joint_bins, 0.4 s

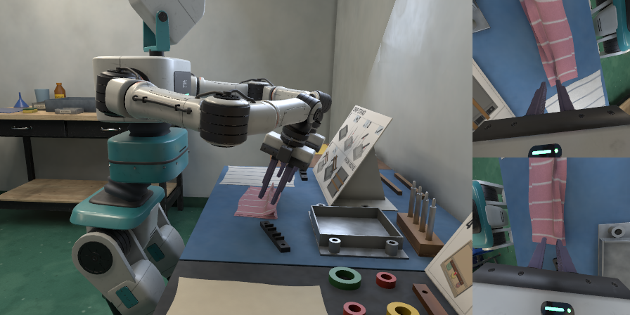R joints 82 34 -85 94 -76 94 -15, 398 -115 857, -33 13 -93, 91 -23 -36, 26. L joints 85 17 -90 71 -78 102 -49, 451 96 856, -36 5 -93, -90 24 36, 25. Torso joints 311. Base. Camera 396 -1048 1180, -9 97 -23, 100 9 0

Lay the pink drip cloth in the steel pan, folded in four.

129 149 128 193 102 95 216 57 129 128 132 143 116 115 90 64 128 128 128 128
